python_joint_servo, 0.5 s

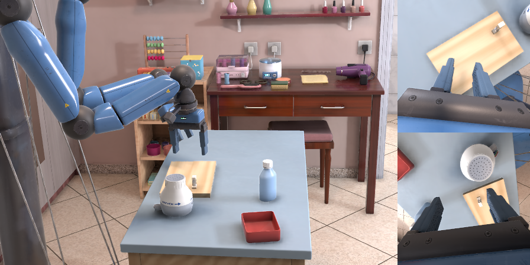R joints -29 17 97 1 -111 -53, 479 7 200, 4 3 -100, -99 15 -3, 82. L joints 35 -16 116 31 -87 111, 391 294 138, 46 -31 -83, -59 -81 -2, 36. Torso joints 816. Base. Camera 876 -1604 830, -21 92 -33, 98 21 -4
right.servo_j([-0.503, 0.294, 1.693, 0.012, -1.937, -0.916])
right.gripper.move(0.082)
left.servo_j([0.615, -0.277, 2.020, 0.545, -1.520, 1.929])
left.gripper.move(0.036)
torso.move(0.816)
base.move(0.000, 0.000, 0.000)

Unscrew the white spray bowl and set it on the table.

right.servo_j([-0.509, 0.236, 1.708, 0.004, -1.913, 0.050])
left.servo_j([0.401, -0.330, 1.892, 0.757, -1.251, 1.696])
